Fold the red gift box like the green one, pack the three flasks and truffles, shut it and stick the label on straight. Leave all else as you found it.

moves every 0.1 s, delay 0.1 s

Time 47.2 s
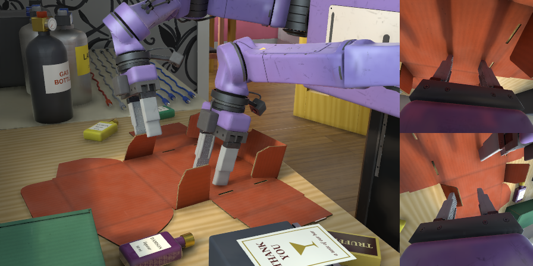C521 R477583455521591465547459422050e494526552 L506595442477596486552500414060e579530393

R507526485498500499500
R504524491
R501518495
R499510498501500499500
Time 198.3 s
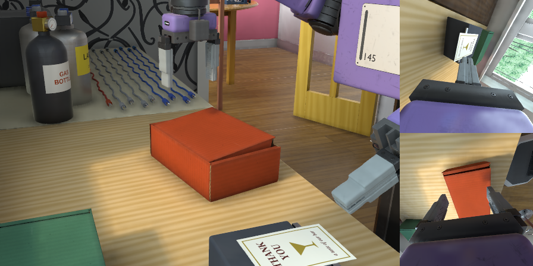C521 R496557470500600500585500552090e524503549 L544566373420552471457416468000e668514392

L497490533523485503500
L496496531523485503500
L494500531523485503500
L494502530522485503500
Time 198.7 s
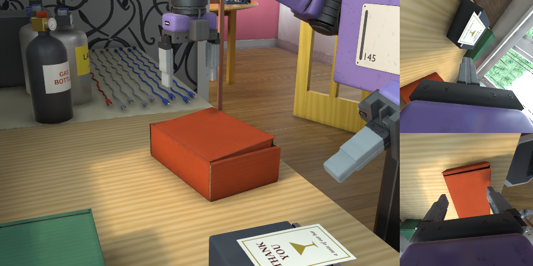C521 R496557470500600500585500552090e524503549 L543563383423557471467425442000e666511392

L494502530522485503500
L494502530522485503500
L494502530523484503500
L494502531523484503500
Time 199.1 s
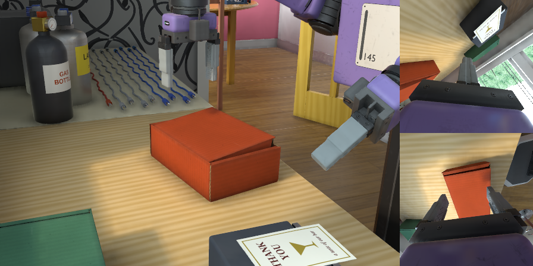C521 R496557470500600500585500552090e524503549 L541564392425561473480440422000e661509393

L493502531523485503500
L494502530523485503500
L493502531523485503500
L494502530522485503500e485498501
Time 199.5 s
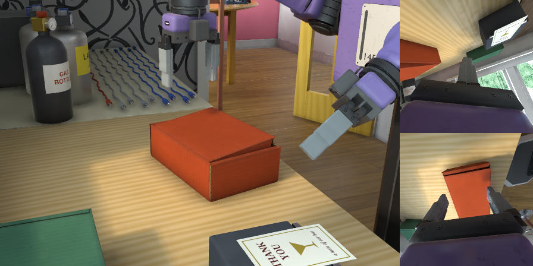C521 R496557470500600500585500552090e524503549 L539564401428565476496461408000e656507393

L494502531522485503500
L494502531522485503500
L493502531523485503500
L492504530523484504500
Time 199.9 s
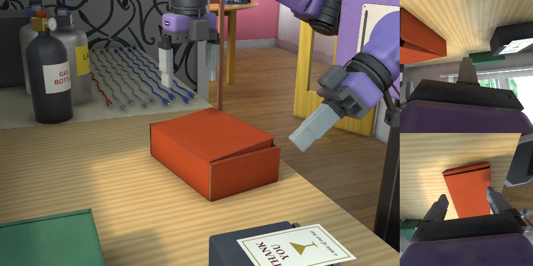C521 R496557470500600500585500552090e524503549 L537565410429568480512484402000e651506394

L492506530523484503500
L491510530523485503500
R503501498499500500494 L490511530523485503500
R517507485496500500500 L490514530523485503500
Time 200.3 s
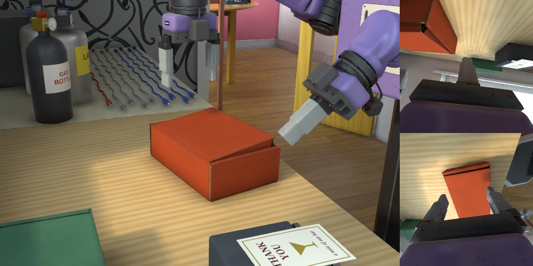C521 R496557470500600500585500552090e524503549 L534567420430569485529508405000e645505395

R534514471492500500500e499505496 L490514530522485503500
R548519458488500500500e499507493 L490515530522485503500
R555522452486501500500e499508490 L490515528521485504500
R557522450485501500500e501506486 L492516521516489503500
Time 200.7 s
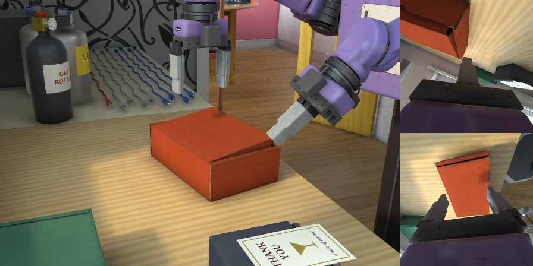C521 R508561460499600491585506552084e524504547 L531572430429570490544533417000e639507395

R555523452486501500500e502506483 L496517512
R540528464489501500500e500510485 L498517505
R522533477 L500516501
R507532489497500499500 L500515500501500500500
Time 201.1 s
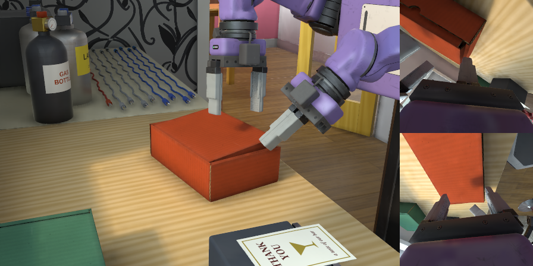C521 R521568448499598480586512550084e524507542 L530576433429570492548540422000e636510395

R500526496 L500513501
L500510500
R499508499 L500510500
hold
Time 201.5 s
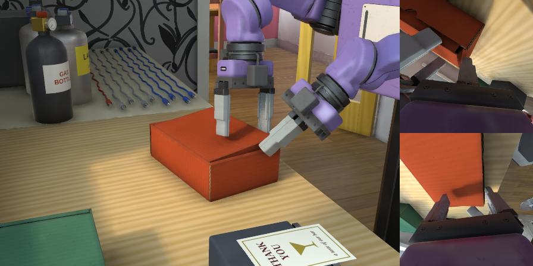C521 R522576446499598478586512550084e523509541 L529578433428569492548542423000e635512395

hold
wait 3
R498501499
R497501499
hold
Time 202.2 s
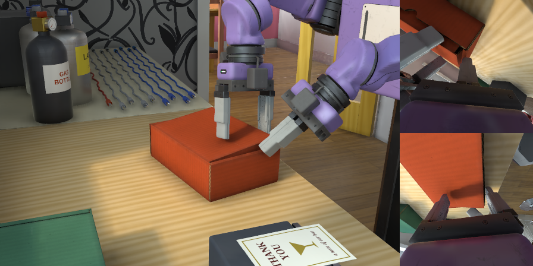C521 R522576446499598478586512550084e523510541 L529578433427568492548542423000e636512395

hold
hold
R496501498
R494501496
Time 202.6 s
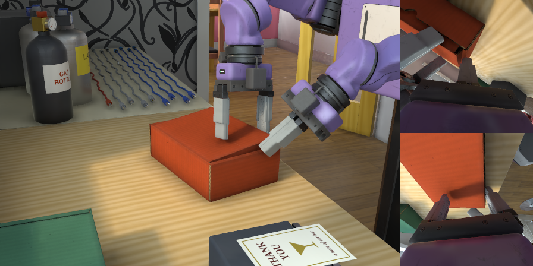C521 R521576446499598478586512550084e523510541 L529578433427568492548542423000e636512395

R493500496
R494497496
R494492497
R494487496
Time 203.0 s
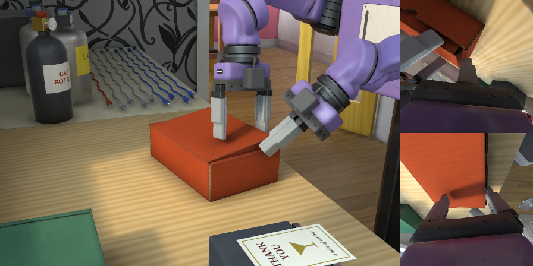C521 R520575446500598478586511550085e524510540 L529578433427568492548542423000e635512395

R493482496
R493480496
R493482496e502496499
R493485496
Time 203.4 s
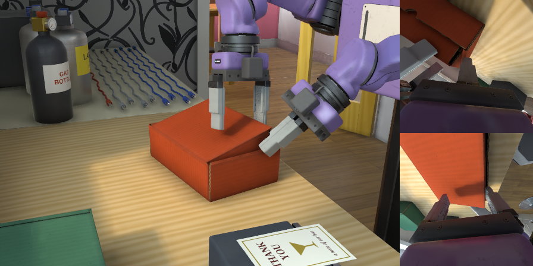C521 R519570445500598478586511550085e525508540 L529578433427568492548542423000e635512395

hold
hold
hold
R497500498
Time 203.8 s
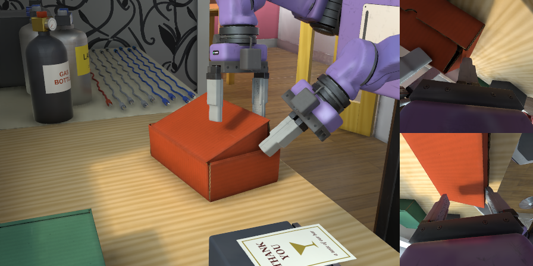C521 R518567445500598479586511550085e525508540 L529578433427568492548542423000e636512395

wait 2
R500500500
R502499505500500502500
R498504520501501508500
R491509537503501515489
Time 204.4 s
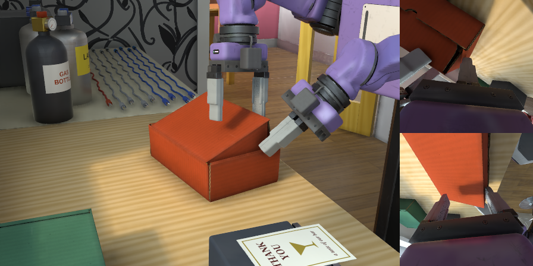C521 R519567445499598478586512550084e525506541 L529578433427568492548542423000e636512395

R484514550504502521500e497483538
R481515553505502523487e498484538
R483513539502501521500
R485509521500501516484
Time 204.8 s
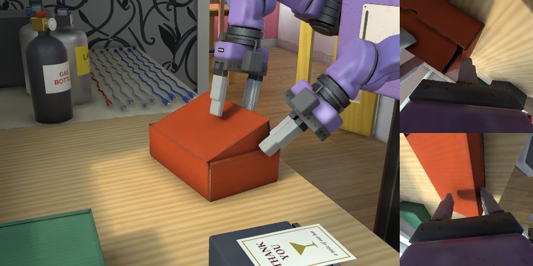C521 R515570459479596482583528549063e524501552 L529578433427568492548542423000e636512395

R489502506500500507500
R490497500503500498500
R490491497507500491500
R490486496510501486500
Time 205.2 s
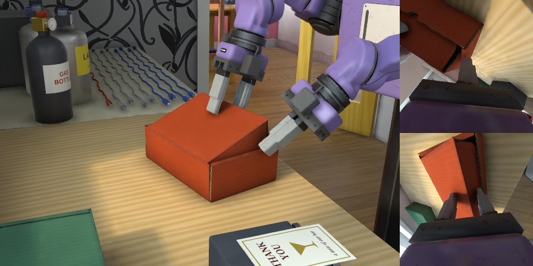C521 R512570462473595483581532550048e524500553 L529578433427568493548542423000e635512395

R489483494512501482500
R488481493513501479500
R486481492513500477500
R485481491513500477500
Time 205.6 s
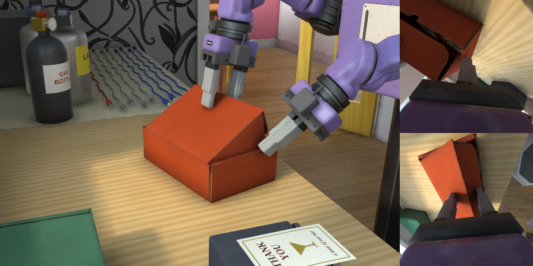C521 R510565461489599494585513552048e526501545 L529578433427568493547543423000e635512395

R484483491513500478500
R484486491512500480500
R487491493509500485500
hold
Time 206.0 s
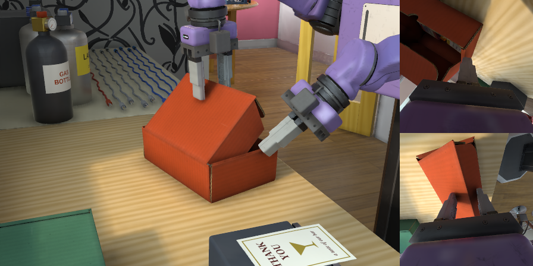C521 R506558459513599509584484552048e529506531 L529578433427568493547543423000e635512395

hold
hold
hold
hold
